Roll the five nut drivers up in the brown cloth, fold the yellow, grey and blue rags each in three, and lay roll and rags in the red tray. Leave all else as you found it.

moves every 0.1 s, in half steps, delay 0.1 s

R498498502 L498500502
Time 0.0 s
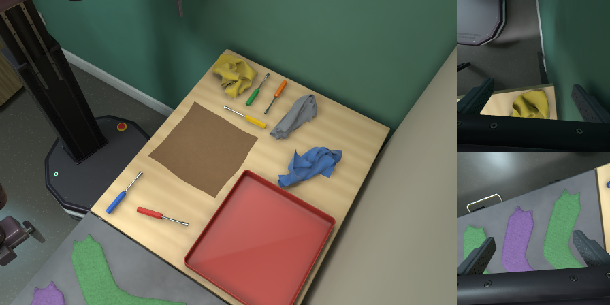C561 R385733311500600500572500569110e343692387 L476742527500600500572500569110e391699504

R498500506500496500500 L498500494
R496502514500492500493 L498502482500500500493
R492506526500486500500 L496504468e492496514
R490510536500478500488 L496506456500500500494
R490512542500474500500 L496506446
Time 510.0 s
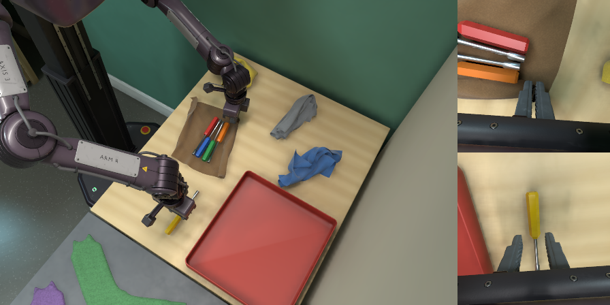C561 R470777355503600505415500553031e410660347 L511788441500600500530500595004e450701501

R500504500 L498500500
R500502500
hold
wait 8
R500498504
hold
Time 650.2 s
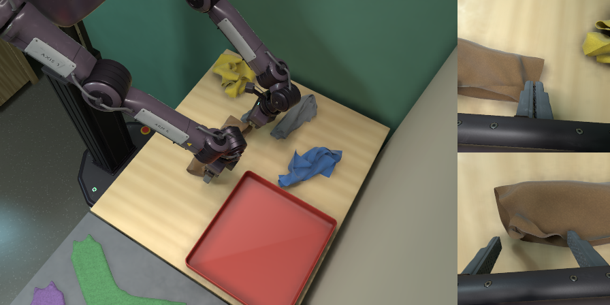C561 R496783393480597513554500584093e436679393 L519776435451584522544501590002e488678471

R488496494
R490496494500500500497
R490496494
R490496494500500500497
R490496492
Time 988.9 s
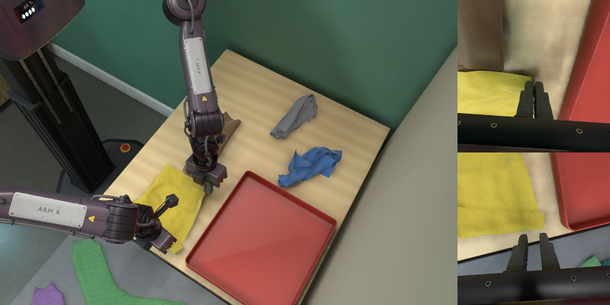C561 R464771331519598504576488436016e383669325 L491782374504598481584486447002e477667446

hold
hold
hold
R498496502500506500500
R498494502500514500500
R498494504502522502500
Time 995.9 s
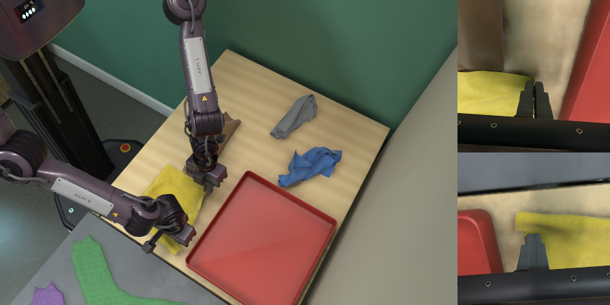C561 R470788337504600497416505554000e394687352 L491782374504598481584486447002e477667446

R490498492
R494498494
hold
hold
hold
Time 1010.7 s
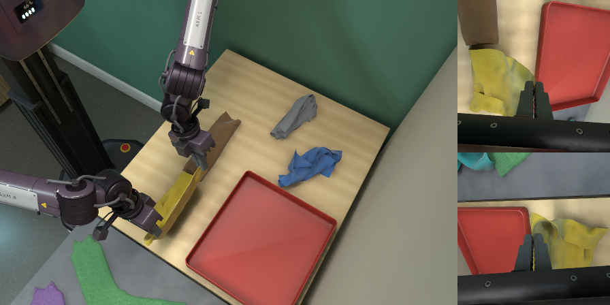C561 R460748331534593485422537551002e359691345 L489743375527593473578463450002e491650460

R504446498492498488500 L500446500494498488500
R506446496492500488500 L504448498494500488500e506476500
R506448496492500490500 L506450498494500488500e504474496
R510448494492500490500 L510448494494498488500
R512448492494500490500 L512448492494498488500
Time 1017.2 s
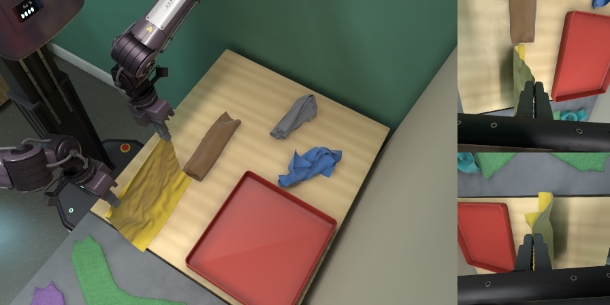C561 R436735345534593484421538549002e338688349 L464732390529593476578463450002e492645458

hold
hold
hold
R498500504
hold
hold
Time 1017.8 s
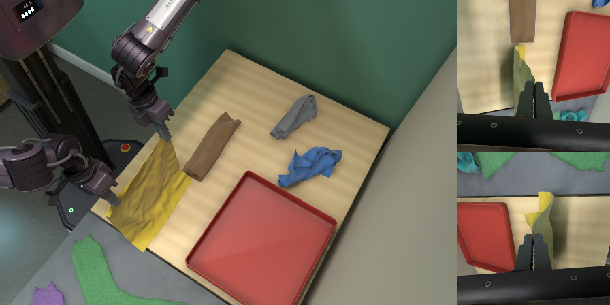C561 R436735345534593484421537549002e338689349 L464732390529593476578463450002e492645458

hold
R498498502
R494494504 L496500504498500500500
R488488508498502498500 L494502506
R482488512 L490504510
R478492514498500498500 L486508512
R476504516500500500500 L480516514
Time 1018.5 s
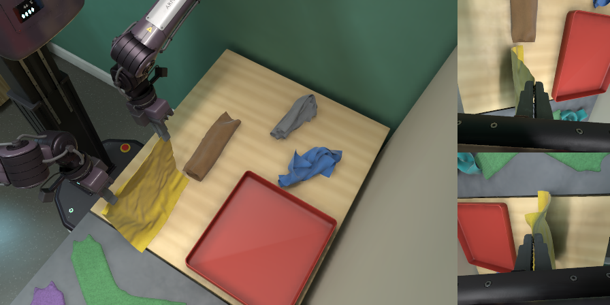C561 R434733346535592483422539549002e335688350 L463732390529592475578462450002e492646458

R476516518502500502500 L478522516502500502500
R478526518504500504500 L476528518504500506500
R478532516504500504500 L474532518
R478538516502500504500 L474534518502500506500
R478540516502500504500 L474536520502500506500
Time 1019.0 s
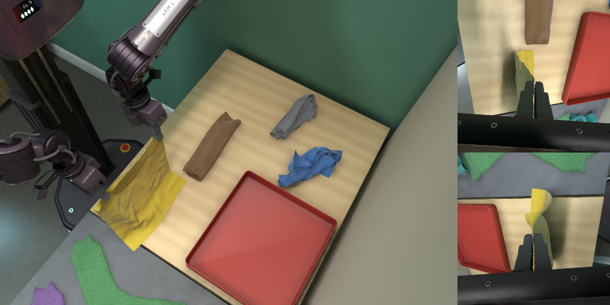C561 R428739350533593485421536550002e328683349 L457739394527594477579465450002e491650458

R478540516504500504500 L474536520502500506500
R478538516504500506500 L472536520504500504500
R478536516504500508500 L474534518504500506500
R476534518504500508500 L476532518504500508500e494512500
R476534518506500510500 L478532518506500510500
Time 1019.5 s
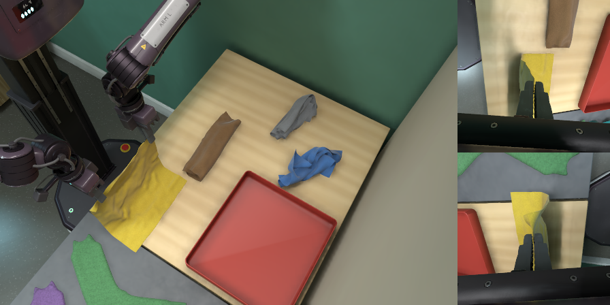C561 R422749354528595488420530551002e324680348 L450749398522596480581471449002e488657459

R476532518508500510500 L476532518506500510500
R478532518508500510500 L476532518506500510500
R478532518506500512500 L476530518506500510500
R476532516506500512500 L476532518506500512500
R476532518508500510500 L478532516506500512500
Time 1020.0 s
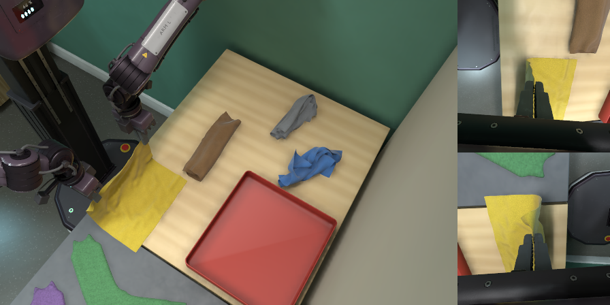C561 R416759358518598494417519553002e324682351 L444758403513598486583481448002e487661459

R478532518506500510500 L480530516506500510500
R480528516506500510500 L480526514506500508500
R484520512504500508500 L484520512504500506500
R488514508502500506500 L490514508502500504500
L494508506
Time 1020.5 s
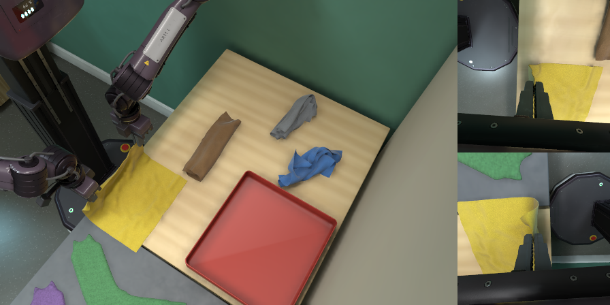C561 R410767362509600500416508554002e326685353 L438766406504599491584491447002e484665460

hold
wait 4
R498500502
L502500502
hold
hold
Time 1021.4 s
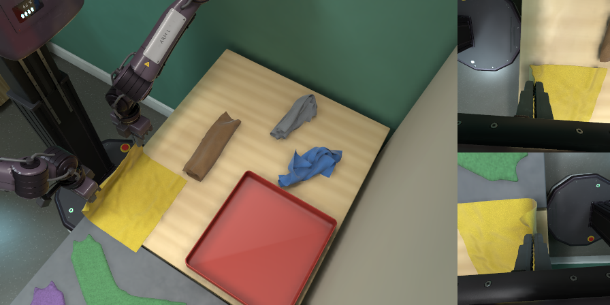C561 R409768362508600500416507554002e326685353 L438768406504600491584492447002e484666460

hold
R504500498502500500500 L502500500502500502500
R508502496502500502500e518516512 L504502498502500504500
R512506494504500504500 L510504494504500506500e502492494
R516508492504500506500 L514508494504500508500e502492492
R518510490504500508500 L516512492504502508500
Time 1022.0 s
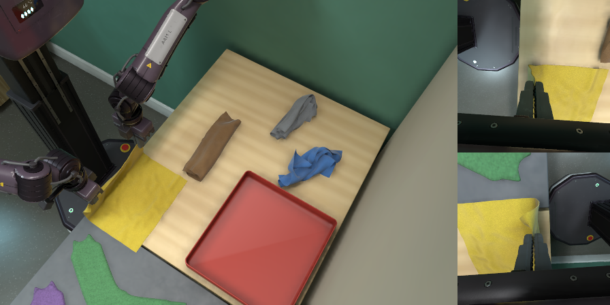C561 R411769361507600502416504554002e329687355 L439768405501600493585496447002e484665460

R518512492506498508500 L516514492506502508500
R518514492506498508500 L516514490506500508500
R516516490504500508500 L516514490504498508500
R516516492504500508500 L514518492504500506500
R516518492504500506500 L514520492504500506500
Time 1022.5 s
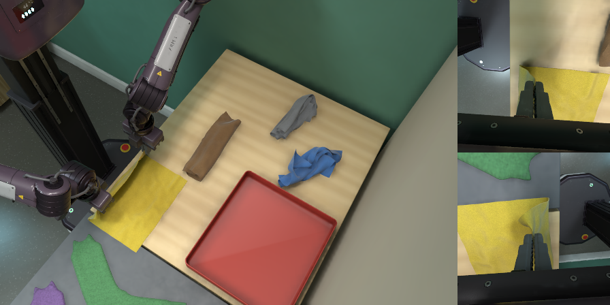C561 R416773357499600507416496553002e341693356 L444772402493600498584505447002e484665458

R514520492504500506500 L512520492504500506500
R512520492504500506500 L512522494504500508500
R512520494504500506500 L510522496504500508500
R510522496504500506500 L510522496504500506500
R508522498504500506500 L508522498504500504500
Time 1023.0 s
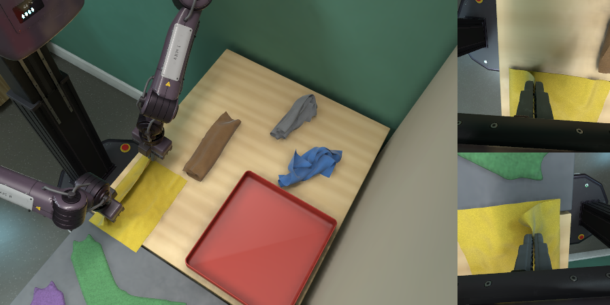C561 R420779355493599511416488553002e351695355 L447778400486599502584513447002e481667455

R506520498502500506500 L504520498502500504500
R504516498502500504500 L502516500502500504500
R502510500502500502500 L502512500502500504500
R500504502
hold
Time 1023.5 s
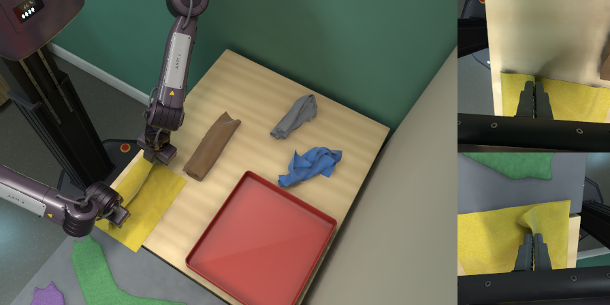C561 R422784354489598514417483552002e357696355 L449784399482598505583518447002e478669452

hold
hold
R500498500500500500510 L502500502500500500510
R502500500500500500508 L502500502500500500509
R504500498 L504500500
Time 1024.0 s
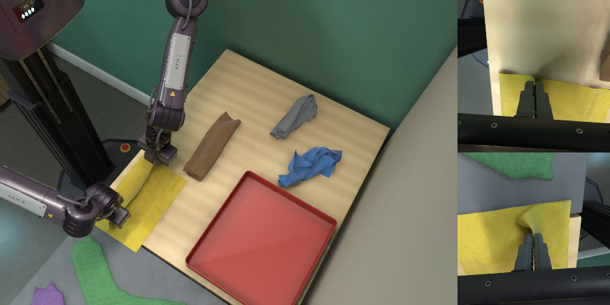C561 R422784354489598514417483552002e357696354 L449784399482598505583518447002e478670452

R506500498498500502517 L506500498500500500517
R506498498 L506500496
R506498498500500500516 L506500496500500500516
R506500498 L506500498
R506500498500500500503 L506500498498500498519
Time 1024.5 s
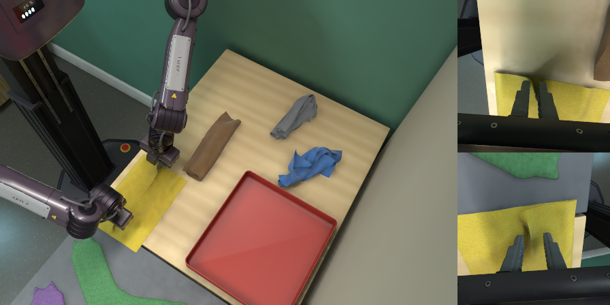C561 R424784353488598514417482553027e359696354 L451784398482598505583518447011e477670450

L504500498
R502498500498500500500 L504500500500500500500
hold
hold
hold
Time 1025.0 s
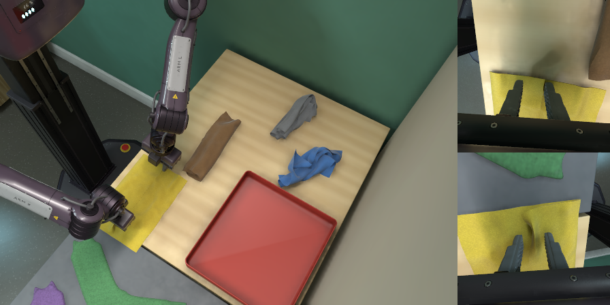C561 R425784352488598513417483553030e360696354 L452785397482598505583518447030e477669450

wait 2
R500502502496500498500 L500496502498500496500
R500504502492500494500 L504492500496500492500
R500506500486500488500 L508490496494500488500
R502506498482500484500 L512490494494500486500
R506504496486500488500 L514490492496500488500
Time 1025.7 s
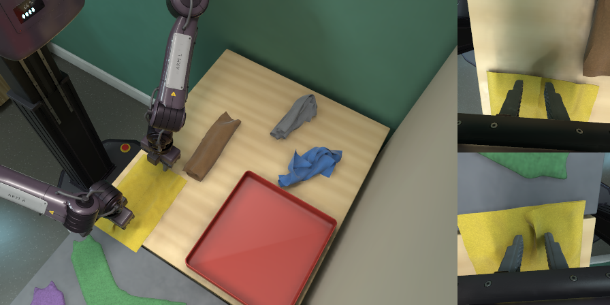C561 R425786352494600506416492554030e356695353 L453783396489599502584510447030e478669451

R512502494492500492500 L518492490498500490500
R520502490 L522496486498500492500
R524502486 L524496484498500494503e496490482
R526500484 L522496484498500494500
R526498486498500498500 L520496486500500494500
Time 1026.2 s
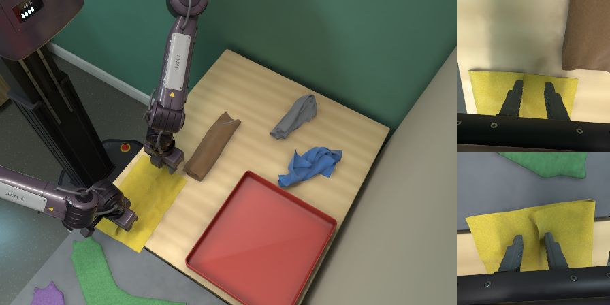C561 R430787348499600501416499554030e354694351 L459782392497600500584502447030e478667449

R522496488 L518498490500500496500
R520496488500500500503 L516498488
R520494488500500500500 L516498488
R522492488 L518498490
R520490490 L518500490
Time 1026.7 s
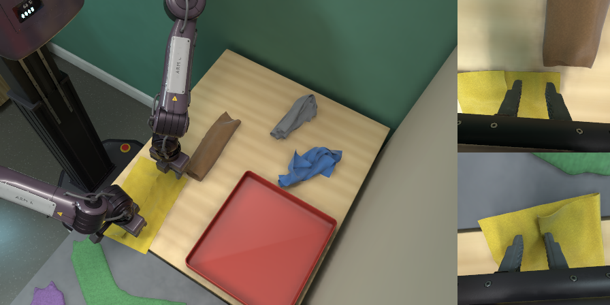C561 R437786344500600500416500554030e361694351 L464782388499600500585500447033e477666446

R520486490 L514500490
R518486490 L512500492
R516486490 L512500494
R512488494 L508502496
R510492496 L506500498
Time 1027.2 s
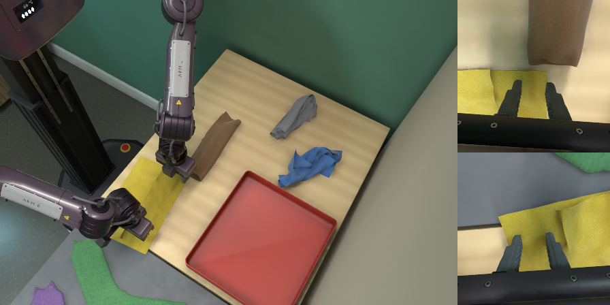C561 R442783341500600500416500554033e366693350 L469782385500600500585500447033e476666443

L502500500
hold
hold
L500498504500500498500
hold
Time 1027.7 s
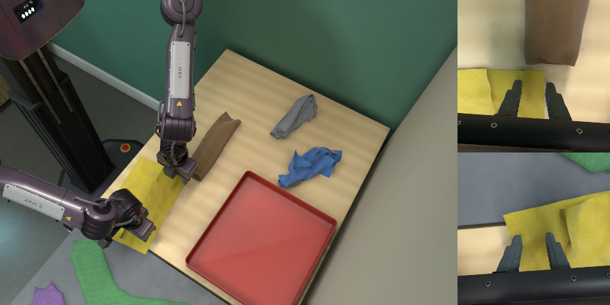C561 R443783341500600500416500554033e367693350 L469782385499600500585500447033e475666443

hold
R502498500500498500500
R508498496500496500500 L500498500500496500500
R514500494500492500500 L500500500500492500500
R516500492500490500500 L498502502498492500500
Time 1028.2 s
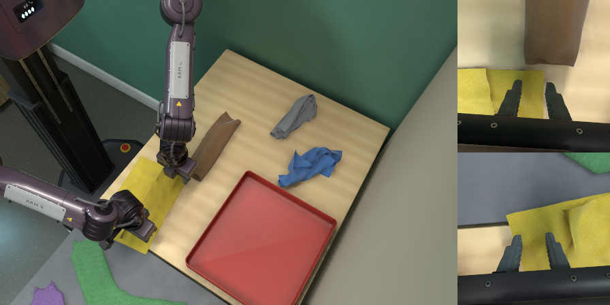C561 R444783340500600500415500552033e368693349 L469782384500600500586500448033e475666442

R516502492498490500500 L500504502498490500500
R512504494498490500500 L500506502500490500500
R508506498500490498500 L498508502500490500500
R504508500500490498500 L498510502500492500500
R502510500 L500510502500494500500
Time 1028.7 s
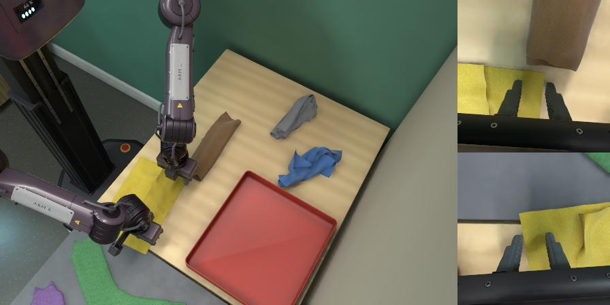C561 R447784338500600500410500544033e372692348 L469784384500600500590500456033e474668443

R500512502 L500512502
R500512504 L498510502
R500508502 L498508504
hold
hold
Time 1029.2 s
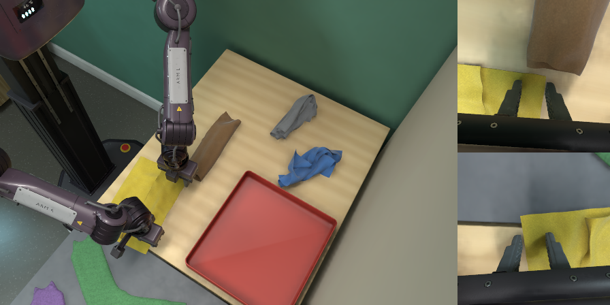C561 R448788337500600500409500542033e374691348 L469788384500600500591500458033e471670442

L500498502
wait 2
R498500504 L500500504
R498504504 L500502504
R498504502 L498504502
R498506502500500500497 L498504502500500500497
R496506504 L498504504
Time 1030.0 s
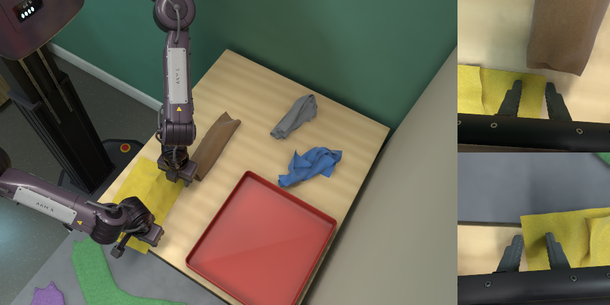C561 R448788337500600500409501542033e374691348 L469788384500600500591500458033e471670441

R494504504 L496504504498502500492
R494504506500500500493 L494504506
R492504506500500500490 L492504506500500500490
R494504504 L494504506500498500497
R494504504500500500495 L494502506500500500494
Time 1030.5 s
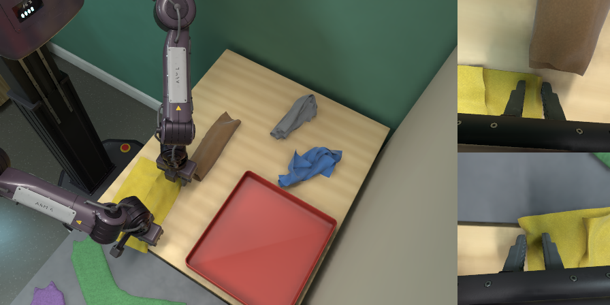C561 R447788338500600500409500542022e374691348 L469788384500600500590500457023e471670442

R492504506 L494504506
R492504506500500500496 L494504506500500500496
R490504506
R492506504500500500494 L494504506500500500494
R490506506500500500494 L492504508500500500494
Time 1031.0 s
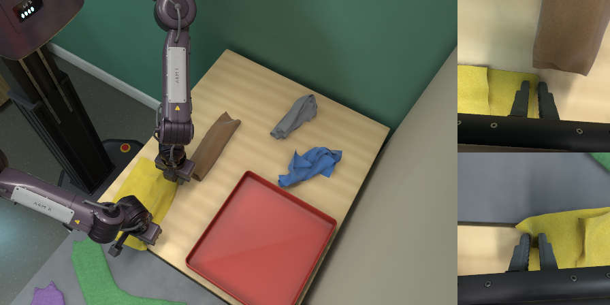C561 R446788338500600500409500542012e372692348 L468788385500600500591500458012e471670442

R490504506 L492504508
R488504506 L490504508
R488506506 L490504508
L492504508
hold
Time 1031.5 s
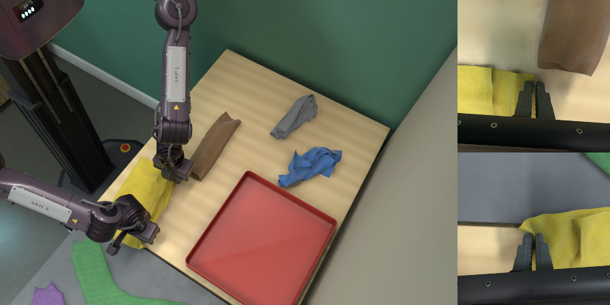C561 R445788339501600500409501542005e370692348 L466788385500600500591500458005e472670443

hold
hold
R494504502 L498506504
hold
R494504502
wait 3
R494502502 L496504504
R494500502 L496502504
R496498502500500502500 L498498504
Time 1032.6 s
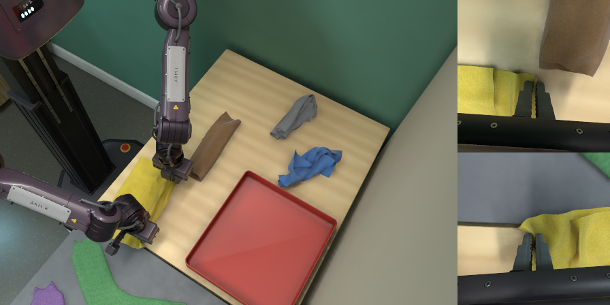C561 R444788339501600500409501542005e370692348 L466788386500600500591500458005e472671443

R496496502 L498496504
R498494502 L498494504500500500495
R498494502498500500495
R500494502 L500496504
hold
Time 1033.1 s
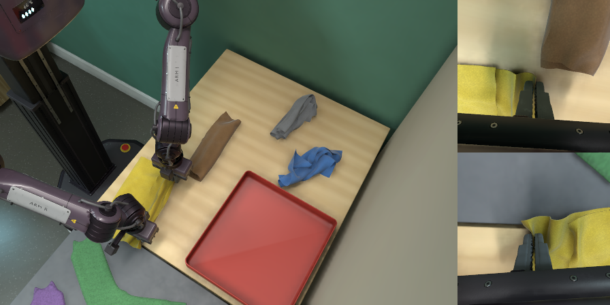C561 R444787339500600500409500542003e370692348 L465787386500600500591500458003e472670444

hold
hold
hold
R498498502
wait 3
R498492502 L498492504
R496486504 L498486504
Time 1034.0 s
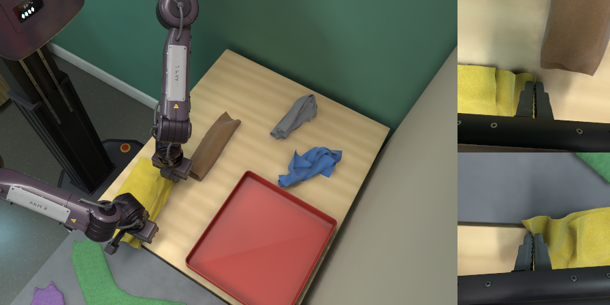C561 R444787339500600500409500542002e370692348 L465787386500600500591500458002e473670444

R494480506 L496480506
R492476506502500500500 L490476508
R490474508 L486474508
R486474510500500500500 L486474508498500498500
R482476510498500498500 L480476510498500496500
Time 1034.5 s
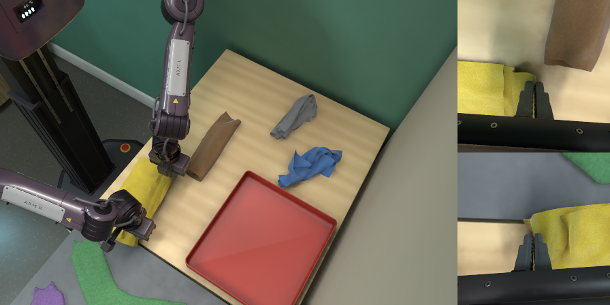C561 R442782340500600501409500542002e367692348 L464782387500600500591500458002e476668446

R478478512496500496500 L478478514498500496500
R476482514496500496500 L474482514496500496500
R474488514496500496500 L474488514496500494500
R474494514498500496500 L472494516
R474498514498500494500 L472498516498500496500
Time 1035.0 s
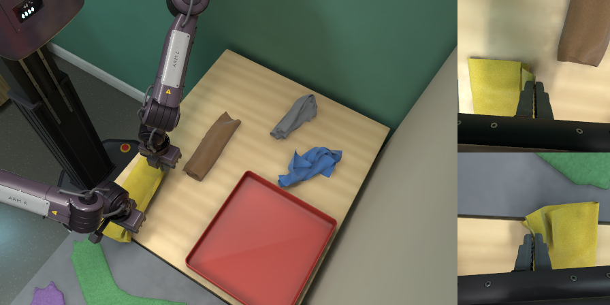C561 R437777343503600497409504542002e358692347 L458777389504600497591495458002e479667450

R474500514496500494500 L472500516496500494500
R474500514496500494500 L474502516496500494500
R474502514496500494500 L474504514496500494500e498504500
R476506514496500494500 L476506514496500494500e496504498
R478512514494500492500 L478512514494500492500
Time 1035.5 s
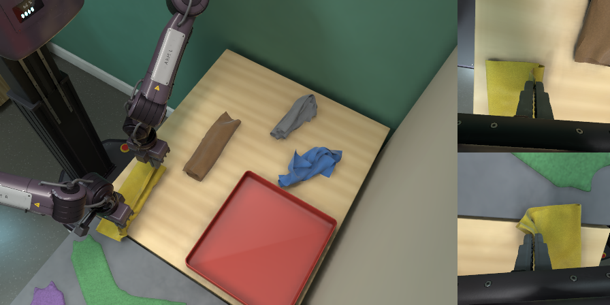C561 R429777346508600495410510542002e347690346 L450777393509599494590489458002e478669452

R480518510494500490500 L480518512494500492500
R482520510494500492500 L480520512494500492500
R488518508496500494500 L486518508496500494500
R490514506496500494500 L490516508496500496500
R494510504 L494512506498500496500
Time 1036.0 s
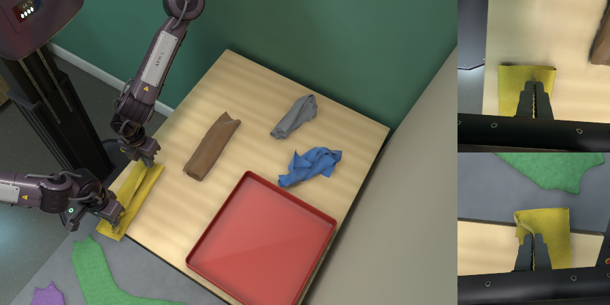C561 R425782348515598490411518541002e340686344 L445782395516598490589481459002e476672452

R496506504
hold
L500500502
hold
R500498502500500500510 L498498502498500500510
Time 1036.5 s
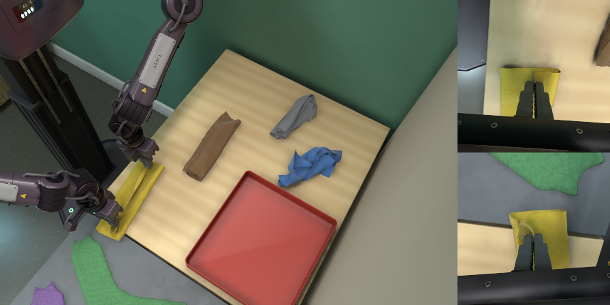C561 R424783349517598489411520541002e339685343 L444784396517598489589480459002e475673452

R498498502500500498504 L498498502498500500504
R498498504498500498509 L498500504500500500509
R494500504 L496500504
R494500504500500500518 L494500504500500500508
R492500506 L492500504
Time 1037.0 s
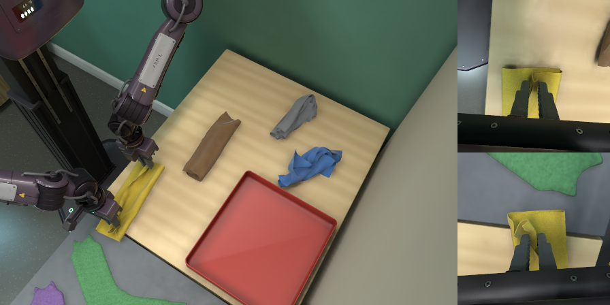C561 R423783349517598489411520541011e338685343 L444784396517598489589480459012e475673452

R492500506500500500508 L492500506498500500517
R492500506 L492500506
R494498506498500498503 L494500506500500500504
R496498504 L494498504
L496498502
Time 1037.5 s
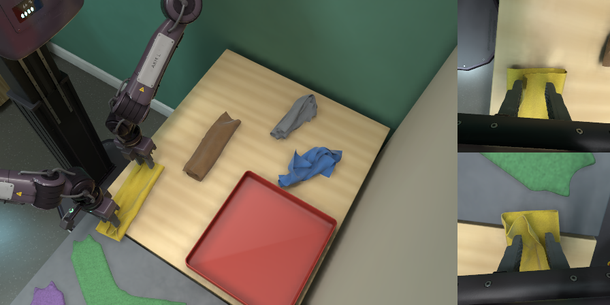C561 R421784350518598489411521541031e337684343 L442784397517598489589479459032e474674452

R498500502 L496500502
hold
hold
hold
hold
R500498500500500502500 L500500504502500504500
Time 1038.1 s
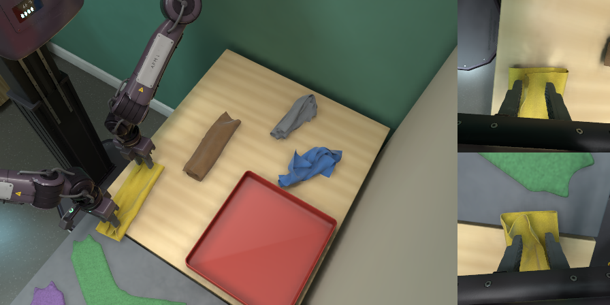C561 R421784350518598489411521541031e336684343 L441784397517598489589479459032e474674452

R498498498502500504500 L502500504506500508500
R498498498504500504500 L502502506510500514500
R496500496504500504500 L500502508512500520500
R496500494504500506500 L498502508512498520500
R496500494502500506500 L494502506512500516500e498496488
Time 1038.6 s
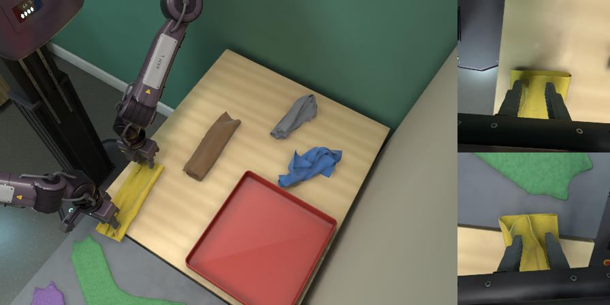C561 R420784348515599491410517541031e337684343 L442785398505600496591494458032e475674453

R494502496502500506500 L488502508508500512500
R494502498504500504500 L484500510506500508500
R496500498502500504500 L482502514504500508500
R496500498502500504500 L480500512504500506500
R498500498 L484500512504500504500
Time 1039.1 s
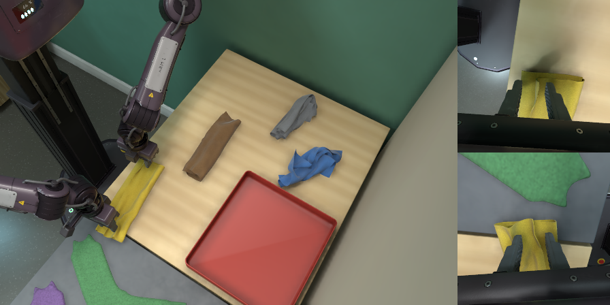C561 R419785347510599494410512542031e339686344 L438785400495600503591506458032e474674451

R500500500500500502500 L486500508502500504500
hold
R498500502
L500498502
hold
hold
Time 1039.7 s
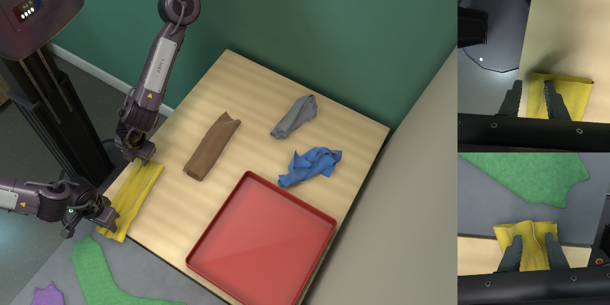C561 R419785346509599494410510542031e340686344 L436785401493600505590508458032e473675451

R498498502502500504500 L498498502
R494498502506500506500
R490500500508500510500 L496500504
R486502500508500514500 L494500504
R484500504508500514500 L492500506
